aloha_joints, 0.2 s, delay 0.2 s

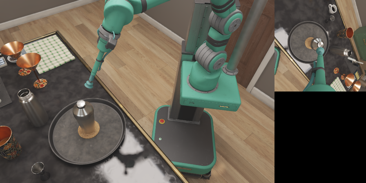R joints 54 -4 22 81 -17 63 84, 420 -495 277, 28 -38 -88, 36 -81 46, 40. Torso joints 538. Camera 930 -230 857, -66 -10 -75, -16 99 0
[0.942, -0.071, 0.379, 1.410, -0.294, 1.094, 1.465, 1.00, 0.538]

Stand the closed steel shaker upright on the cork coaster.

done
